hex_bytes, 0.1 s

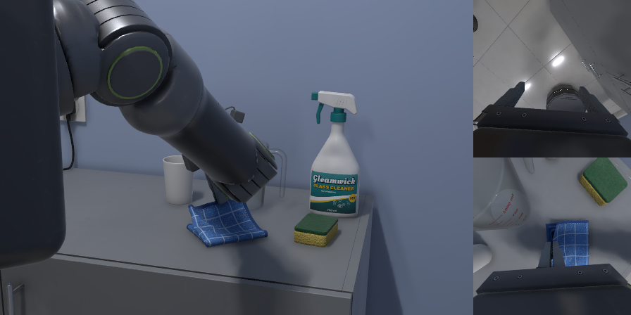R -28 396 1218, 30 95 8, 46 -8 -88, 3. L -810 406 928, 0 100 0, 87 0 49, 110. Camera 461, 0 25 97, 100 -1 0

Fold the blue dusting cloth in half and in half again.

8188637D67FD8177FEFFF800801800800800800000
